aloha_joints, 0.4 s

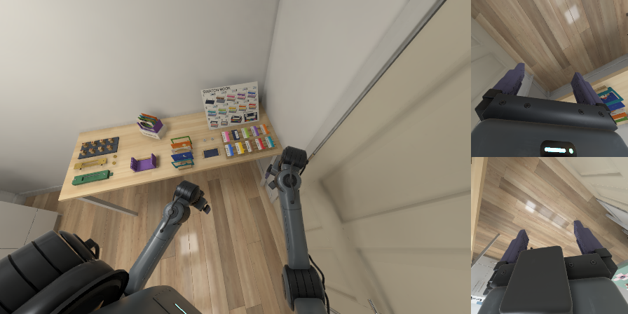R joints 31 -11 -31 77 22 -111 12, 534 7 1150, 0 0 -100, 0 -100 0, 94. L joints -26 -2 6 126 2 -100 -8, 277 277 1036, 0 0 -100, 0 100 0, 94. Torso joints 771. Base. Head 31 60. Camera 217 35 1808, 43 26 -87, 52 -85 0
[-0.456, -0.039, 0.098, 2.193, 0.041, -1.737, -0.145, 1.00, 0.544, -0.195, -0.547, 1.350, 0.376, -1.932, 0.211, 1.00, 0.771, 0.000, 0.000, 0.000, 0.549, 1.047]

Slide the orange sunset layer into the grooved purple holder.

[-0.457, -0.041, 0.099, 2.194, 0.041, -1.735, -0.147, 1.00, 0.545, -0.194, -0.549, 1.348, 0.375, -1.933, 0.213, 1.00, 0.771, -0.008, 0.047, -0.202, 0.549, 1.047]
